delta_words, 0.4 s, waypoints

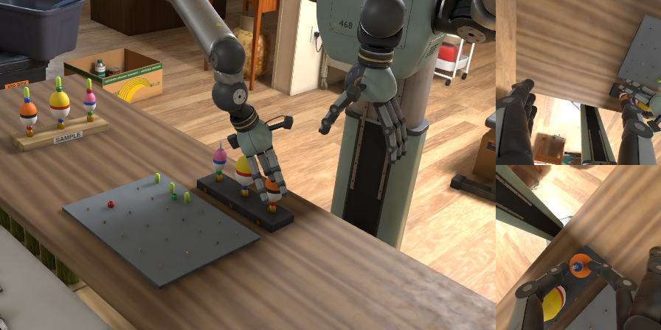R 118 703 1322, 50 85 18, 2 20 -98, 26, tips 0 -22 145, 23 101 131, 0 21 146, -23 100 131. L 249 498 1084, 0 100 0, -82 0 57, 126, tips 0 76 145, 23 -74 147, 0 -74 147, -23 -74 147. Base. Camera 844, 4 46 88, 100 -8 0

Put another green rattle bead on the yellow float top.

R left 22 up 39 away 4 close 1t500501500i500501499m500499500r500501499 L right 0 B500500500
